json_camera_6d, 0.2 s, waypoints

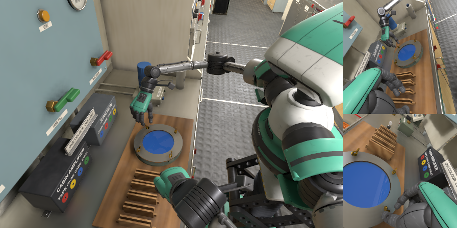R -120 33 909, -3 74 67, -44 59 -67, 6, tips 38 32 124, 21 62 126, 6 43 74, -10 40 66, -21 39 59. L 16 211 514, -4 74 67, 34 64 -69, 25, tips 15 -27 124, 23 -67 126, 6 -68 125, -10 -40 66, -22 -39 59. Base. Camera 722, 4 -74 -68
{"right": {"position": [-0.120, 0.033, 0.909], "rotation": [0.897, 0.320, -0.306, -0.442, 0.593, -0.674], "gripper": 0.006, "thumb": [0.038, 0.032, 0.124], "index": [0.021, 0.062, 0.126], "middle": [0.006, 0.043, 0.074], "ring": [-0.010, 0.040, 0.066], "little": [-0.021, 0.039, 0.059]}, "left": {"position": [0.016, 0.211, 0.514], "rotation": [0.941, -0.203, 0.271, 0.337, 0.645, -0.686], "gripper": 0.025, "thumb": [0.015, -0.027, 0.124], "index": [0.023, -0.067, 0.126], "middle": [0.006, -0.068, 0.125], "ring": [-0.010, -0.040, 0.066], "little": [-0.022, -0.039, 0.059]}, "base": [0.000, 0.000, 0.000]}

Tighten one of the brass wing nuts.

{"right": {"position": [-0.120, 0.033, 0.909], "rotation": [0.897, 0.320, -0.306, -0.442, 0.593, -0.674], "gripper": 0.006, "thumb": [0.039, 0.032, 0.124], "index": [0.020, 0.062, 0.126], "middle": [0.006, 0.044, 0.074], "ring": [-0.010, 0.040, 0.066], "little": [-0.021, 0.039, 0.059]}, "left": {"position": [0.016, 0.211, 0.514], "rotation": [0.941, -0.203, 0.271, 0.337, 0.645, -0.686], "gripper": 0.025, "thumb": [0.015, -0.027, 0.124], "index": [0.024, -0.067, 0.125], "middle": [0.006, -0.068, 0.125], "ring": [-0.010, -0.041, 0.065], "little": [-0.021, -0.039, 0.059]}, "base": [0.000, 0.000, 0.000]}
